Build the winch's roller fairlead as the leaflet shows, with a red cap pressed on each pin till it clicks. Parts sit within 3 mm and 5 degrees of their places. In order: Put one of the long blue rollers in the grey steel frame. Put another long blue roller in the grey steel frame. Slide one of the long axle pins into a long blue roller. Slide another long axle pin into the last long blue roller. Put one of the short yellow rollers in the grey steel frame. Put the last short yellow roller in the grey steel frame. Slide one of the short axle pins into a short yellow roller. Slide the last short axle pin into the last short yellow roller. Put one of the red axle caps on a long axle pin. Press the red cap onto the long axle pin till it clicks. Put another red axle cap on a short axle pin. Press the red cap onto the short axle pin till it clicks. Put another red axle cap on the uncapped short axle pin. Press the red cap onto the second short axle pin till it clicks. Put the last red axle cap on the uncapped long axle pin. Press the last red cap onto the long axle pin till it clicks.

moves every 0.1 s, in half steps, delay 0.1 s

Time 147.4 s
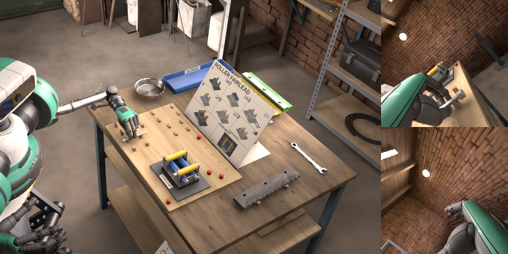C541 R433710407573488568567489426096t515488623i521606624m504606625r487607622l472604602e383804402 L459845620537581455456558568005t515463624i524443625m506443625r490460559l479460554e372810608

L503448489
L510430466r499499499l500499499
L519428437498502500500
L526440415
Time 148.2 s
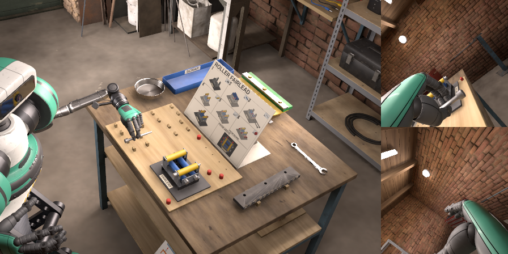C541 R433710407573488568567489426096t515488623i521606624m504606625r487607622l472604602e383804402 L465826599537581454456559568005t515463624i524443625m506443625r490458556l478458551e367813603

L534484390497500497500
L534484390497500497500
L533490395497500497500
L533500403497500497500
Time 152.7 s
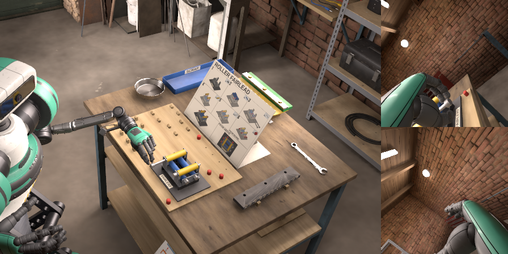C541 R433710407573488568567489426096t515488623i521606624m504606625r487607622l472604602e383804402 L478828567548578459458561567023t515473624i524434625m506434625r490460566l479461559e370819592

L495532481
L510522491
L507508496500500500500
hold
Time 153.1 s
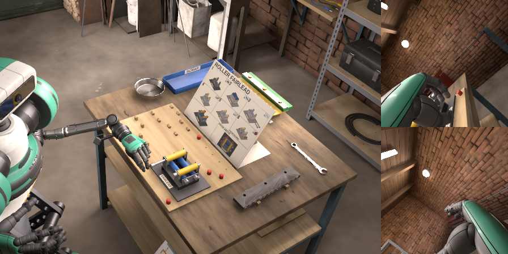C541 R433710407573488568567489426096t515488623i521606624m504606625r487607622l472604602e383804402 L476833564551577461457562566023t515473624i524434625m506434625r490460566l479461560e363820587

L498498500
hold
L508500506
L520498515
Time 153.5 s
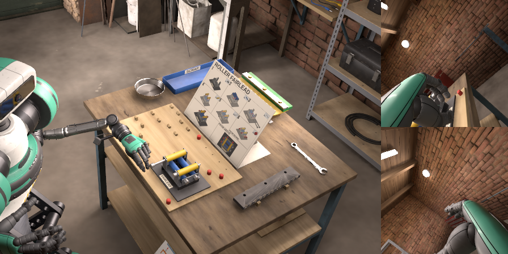C541 R433710407573488568567489426096t515488623i521606624m504606625r487607622l472604602e383804402 L476832564551577461458562566023t515473624i524434625m506434625r490460566l479461560e363820587

L533496523
L538494527
L536494526
L530496521
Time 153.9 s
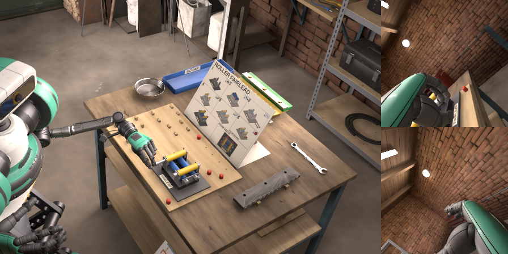C541 R433710407573488568567489426096t515488623i521606624m504606625r487607622l472604602e383804402 L483832569551577461458562566023t515473624i524434625m506434625r490460566l479461560e371820590

L525498518
L522498515
L518498512500500500500
hold
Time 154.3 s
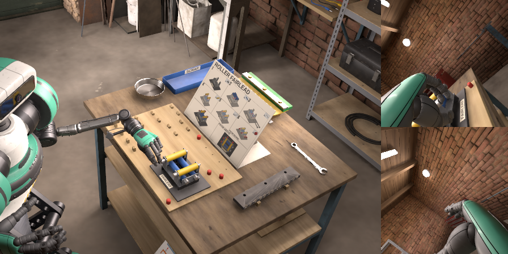C541 R433710407573488568567489426096t515488623i521606624m504606625r487607622l472604602e383804402 L488831572551577461458562566023t515473624i524434625m506434625r490460566l479461560e375820592

L503500503
hold
hold
L487492497
L474480496m501500500
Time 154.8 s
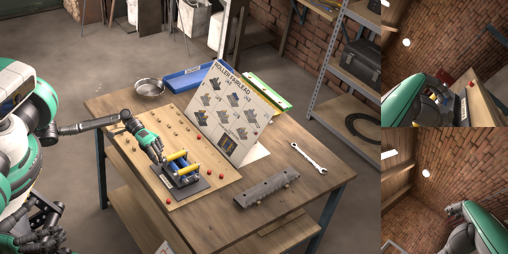C541 R433710407573488568567489426096t515488623i521606624m504606625r487607622l472604602e383804402 L488831572551577461458562566023t515473624i524434625m506434625r490460566l479461560e376820592

L467458498
L468442502499500502500
L474442505
L483456504m499500500
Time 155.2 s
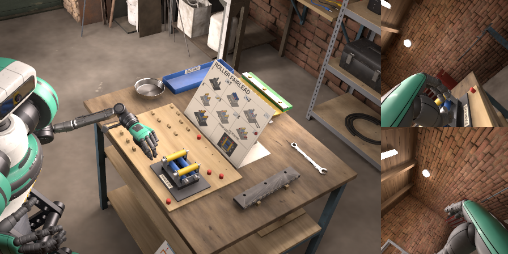C541 R433710407573488568567489426096t515488623i521606624m504606625r487607622l472604602e383804402 L482823572550577461457561566023t515473624i524434625m507434625r490460566l479461560e371819593

L492476502500500500500
hold
L500498500
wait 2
Lt500501500i499497501m500501500
Lt500509502i498488503m500507496
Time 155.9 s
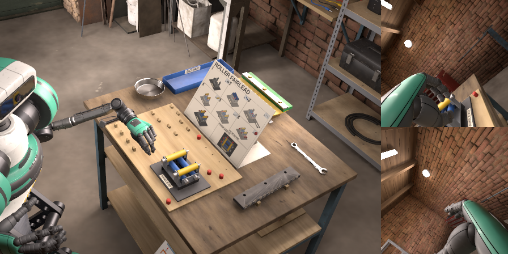C541 R433710407573488568567489426096t515488623i521606624m504606625r487607622l472604602e383804402 L480818573550577461457561566023t515473624i524434625m506434625r490460566l479461560e370818595

Lt500523502i496474502m499519478
Lt500533499i494468498m500520462
Lt501530497i494474496m500514462
Li496486496m501503474
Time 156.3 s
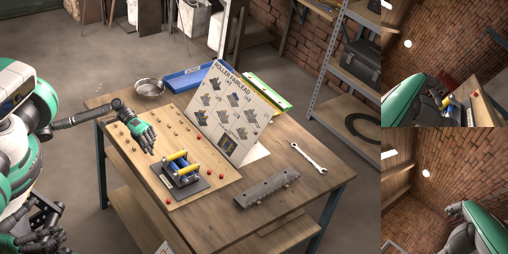C541 R433710407573488568567489426096t515488623i521606624m504606625r487607622l472604602e383804402 L480818573550577461457561566048t514494626i520408627m505453602r490460566l479461560e370818595

Li498495498
Lm500500495
Lm500500498
hold
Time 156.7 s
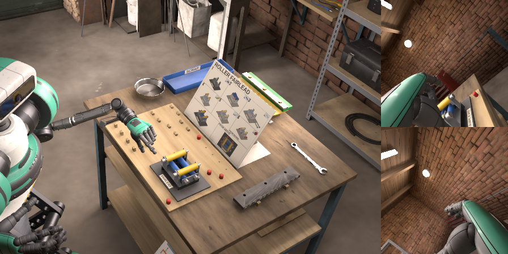C541 R433710407573488568567489426096t515488623i521606624m504606625r487607622l472604602e383804402 L480818573550577461457561566072t515512623i516395623m506456575r490460566l479461560e370818595

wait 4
L505502488508498498500t499491502i499511502
L513506472518496497500t499486502i499516502
L520508456526494495500t500485501i500516501
L523510447531492494500t500489500i500512500
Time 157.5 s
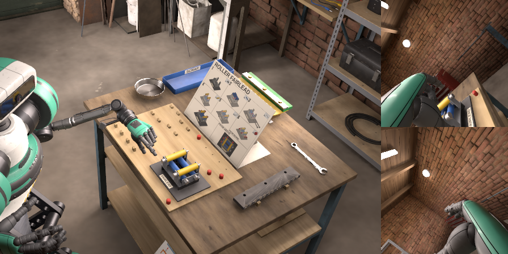C541 R433710407573488568567489426096t515488623i521606624m504606625r487607622l472604602e383804402 L482819571551579466456558569059t515505625i515405625m506456575r490460566l479461560e370818595

L524512440533492494500t500491499i500512500
L526512440535490493500t500489500i500512500
L526512440535490493500t500488500i500512500
L526512442535492491500t500489500i500505500e528516474
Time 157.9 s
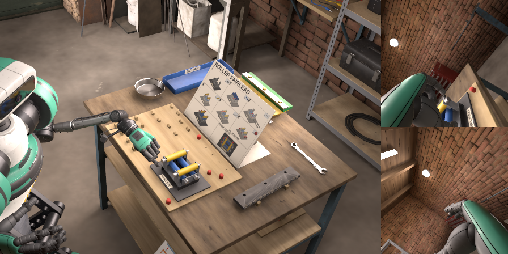C541 R433710407573488568567489426096t515488623i521606624m504606625r487607622l472604602e383804402 L487822560556582487455543578036t515490624i515421625m506456575r490460566l479461560e373818595

L526514442535492493500t500491500i500505500
L526514440535492493500t500501500
L526514440535490493500t501496499i501510499m500500498r500500498l500500499
L526518442535490493500t500497500i500502500m500500499r500500499l501500500
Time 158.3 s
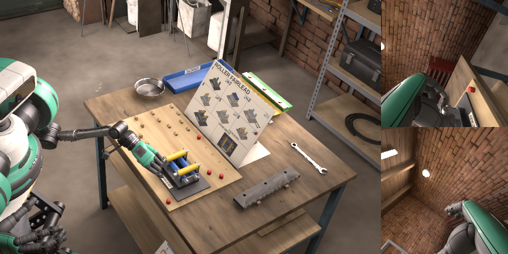C541 R433710407573488568567489426096t515488623i521606624m504606625r487607622l472604602e383804402 L492824549560579511452526584022t515480625i515428625m506456575r490460566l479461560e380822589

L527522444535490493500t500494499i500503499e529516437
L525530444535492493500t501489498i501509498m500500498r500500498l500500498e526512440
L521544451529494493500t500501500i499500500m500500501r500500501l500500501e521504470
L515556463523496494500t500496500i500503500m501500500r500499500l500500499e514502490
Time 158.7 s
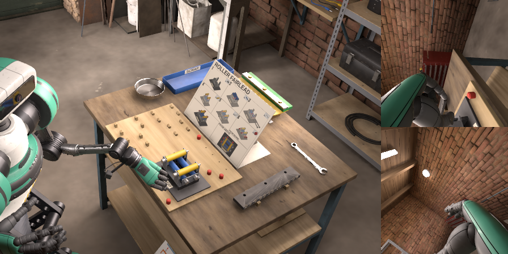C541 R433710407573488568567489426096t515488623i521606624m504606625r487607622l472604602e383804402 L497829538563571533447508584013t515474623i516435624m506456573r490460565l479461559e386825577

L510556483t499504501i499493501m500500502r500500502l500500501
L504546493504498499500
L500528500
hold
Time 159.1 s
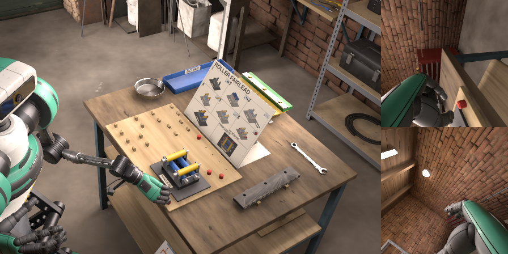C541 R433710407573488568567489426096t515488623i521606624m504606625r487607622l472604602e383804402 L500839533563565542445500584015t515474624i515432625m506456574r490460566l479461559e387825575

hold
hold
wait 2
L505510505500502500500
L509524510
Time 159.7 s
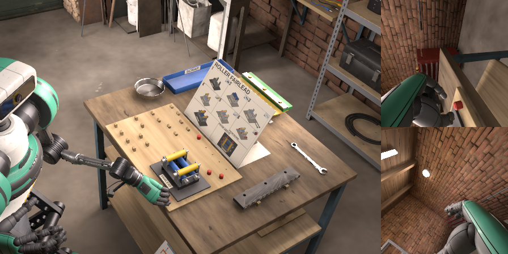C541 R433710407573488568567489426096t515488623i521606624m504606625r487607622l472604602e383804402 L500840533563565542445500584017t515475624i515431625m506456574r490460566l478461559e387825575

L512530514500502498500
L511530512
L508518506
hold
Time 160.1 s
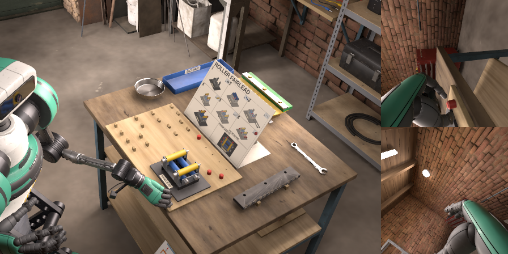C541 R433710407573488568567489426096t515488623i521606624m504606625r487607622l472604602e383804402 L502846535564565541446501584017t515475624i515431625m506456574r490460566l478461559e387825576

L500500500
Lt500498500i500502500
Lt500495500i500504500
hold
Lt500496500i500504500
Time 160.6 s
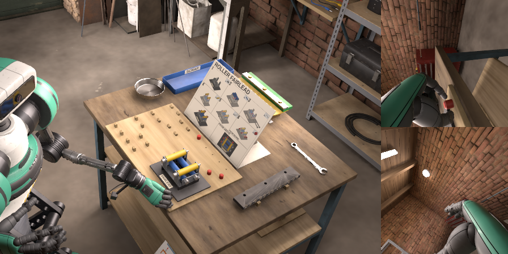C541 R433710407573488568567489426096t515488623i521606624m504606625r487607622l472604602e383804402 L502847535565565541446501584013t515472624i515433625m506456574r490460566l478461559e387825577

Lt500497500i500504500
Lt500497500i500504500
Lt500497500i500504500
Lt500496500i500504500
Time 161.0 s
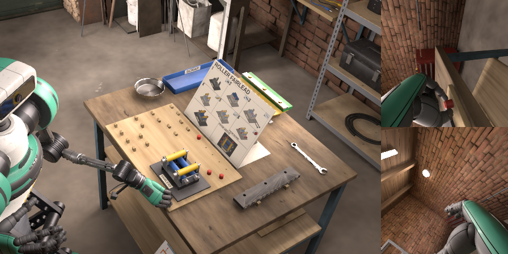C541 R433710407573488568567489426096t515488623i521606624m504606625r487607622l472604602e383804402 L502847535565565541446501584007t515469624i516437625m506456574r490460566l478461559e387825577

Lt500499500i500501500
Lt501495498i501505498m500500499r500500499l500500499
Lt501491497i501510497m500500497r500500497l501500497
Lt501490497i501511497
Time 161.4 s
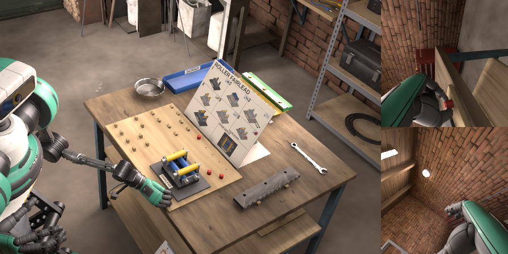C541 R433710407573488568567489426096t515488623i521606624m504606625r487607622l472604602e383804402 L502847535565565541446501584005t515468624i516439625m506456574r490460566l478461559e387825577

Lt501490497m500500497r500500497l501499497
Lt501489497i502510497m500500497r500500497
Lm500500497r500500497l500500498
Lm500500497r500500497l500500498
hold
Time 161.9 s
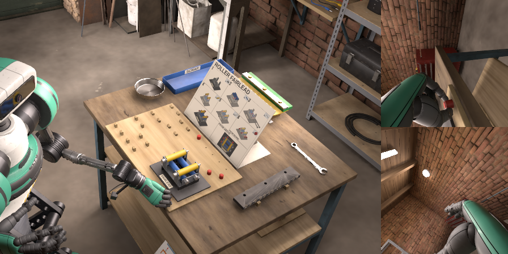C541 R433710407573488568567489426096t515488623i521606624m504606625r487607622l472604602e383804402 L502847535565565541446501584004t515467624i516439625m506456569r490460561l479460555e387825577

Lm500500497r500499497l500499498
L500492500
L500478500m500500497l500499498
L500456500m500500497r500499498
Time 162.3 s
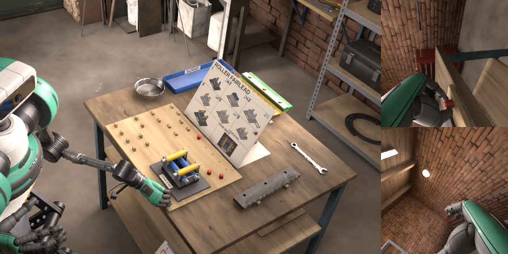C541 R433710407573488568567489426096t515488623i521606624m504606625r487607622l472604602e383804402 L502846535565565541446501584004t515467624i516439625m506456566r490459558l479459552e387825577

L500436500
L500420500
L500410502m500499499r499498499
L500406502500500502500
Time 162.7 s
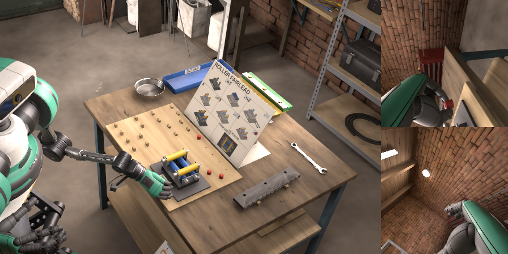C541 R433710407573488568567489426096t515488623i521606624m504606625r487607622l472604602e383804402 L502832535565565541446501584004t515467624i516439625m506456563r490458556l478459551e390824577

L500410502
L502424500
L502444500
L500468500e515498488
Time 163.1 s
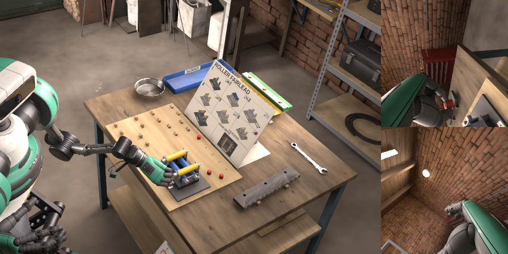C541 R433710407573488568567489426096t515488623i521606624m504606625r487607622l472604602e383804402 L502816535564565541446500584005t515467624i516439625m506455563r490457556l478459551e398822577

L498486500
L500496500
hold
hold
hold
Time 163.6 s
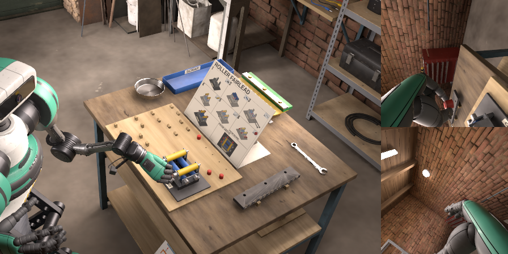C541 R433710407573488568567489426096t515488623i521606624m504606625r487607622l472604602e383804402 L502813535564565541446500584005t515467624i516439625m506455563r490457556l478459551e400822576

B505504501
B513512502
B524521503
B532528503
B538533504
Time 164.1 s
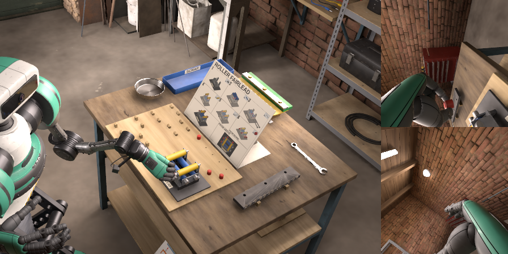C541 R437710409572488568567489427096t515488623i521606624m504606625r487607622l472604602e388804405 L506812539564564541446500584005t515467624i516439625m506455563r490457556l478459551e405822579

B540536505
B540535505
B537532504
B531527503
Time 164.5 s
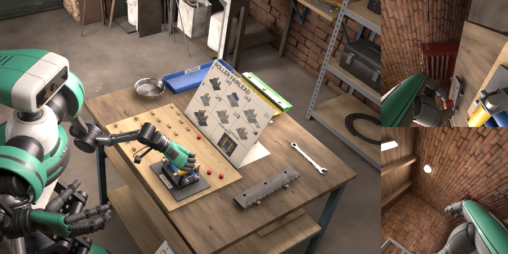C541 R458710424571488569568489428096t515488623i521606624m504606625r487607622l472604602e407804418 L525813554563565542445500583005t515467624i516439625m506455563r490457556l478459551e421822592

B523520503
B513512502
hold
hold
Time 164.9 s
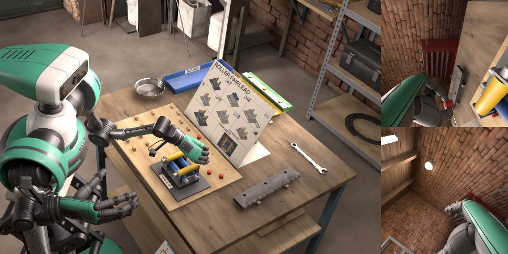C541 R470710433571489570569489428096t515488623i521606624m504606625r487607622l472604602e419804425 L536814563563566542444500583005t515467624i516439625m506455563r490457556l478459551e432822600

hold
hold
hold
hold
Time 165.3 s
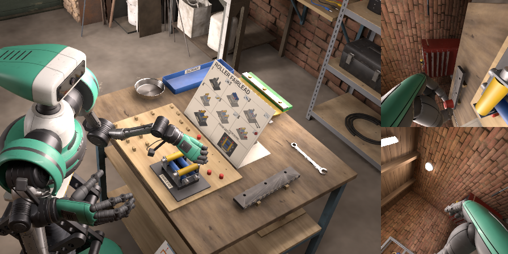C541 R468710431571488570569489428096t515488623i521606624m504606625r487607622l472604602e418804425 L534813562563565542444500583005t515467624i516439625m506455563r490457556l478459551e431822600

hold
hold
hold
hold
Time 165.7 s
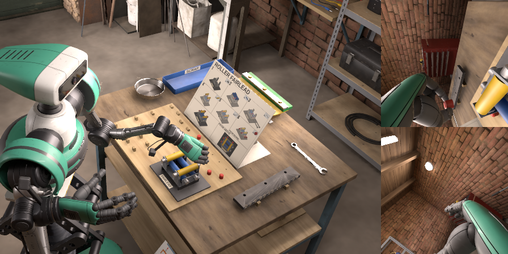C541 R469710432571488570569489428096t515488623i521606624m504606625r487607622l472604602e419804426 L535813562563565542444500583005t515467624i516439625m506455563r490457556l478459551e432822600

hold
Rt515509502i501506498m500502500
Rt545536498i502518491m500514497r499507498l499501499
Rt559565481i504527484m500523494r498516493l497504498
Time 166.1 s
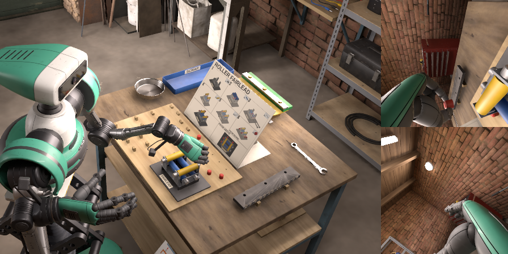C541 R469710432571488570569489428096t519490624i521607624m504607625r487607622l472604602e419804425 L535813562563565542444500583005t515467624i516439625m506455563r490457556l478459551e432822600

Rt540585461i504530477m500534485r496530483l493511492
Rt500580454i503519484m501528484l490519483
Rt479552469m501521484r497519484l492513488
Rt482523487i501501498m500510491r499508492
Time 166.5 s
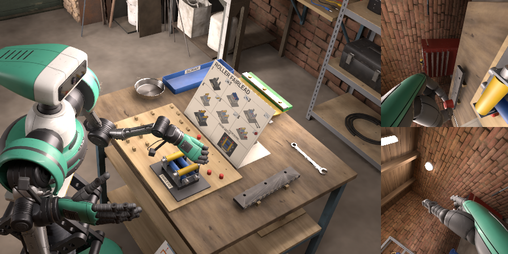C541 R469710432571488570569489428039t573589582i526640601m504646609r484637605l464618592e419804425 L535813562563565542444500583005t515467624i516439625m506455563r490457556l478459551e432822600

Rt491504500i497490509m500499501r499504496l498500499
Rt496489509i491464524m499465520r500481514l500494505
Rt490474513i490433526m500415512r503435519l504462516 Lt502490497
Rt479462508i495423514m501405475r507405488l513429500
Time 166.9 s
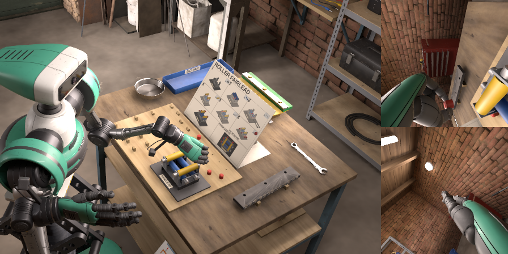C541 R469710432571488570569489428021t558598580i522628612m504641613r482638604l461618591e419804425 L535813562563565542444500583005t515467624i516439625m506455563r490457556l478459551e432822600

Rt468456496i499448502m502435450r507424453l515430468
Rt476469493i501478497l506461458
Rt486484494i500496499l505491471
Rt494494497i500498499r500499493l503500493
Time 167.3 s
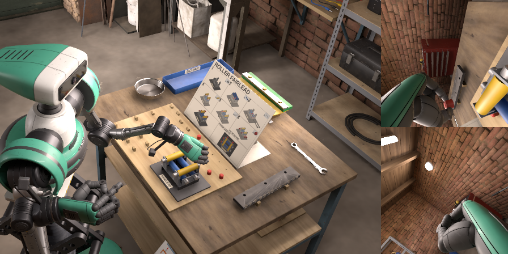C541 R469710432571488570569489428000t528551584i516554626m506544578r490540575l475538570e419804425 L535813562563565542444500583005t516467624i516439625m506455563r490457556l478459551e432822600

Rt497496498i501495499r500500495l501500496
R502498500t498497499i501495499
R508498500502500500500i501496499
R517496502504498499500
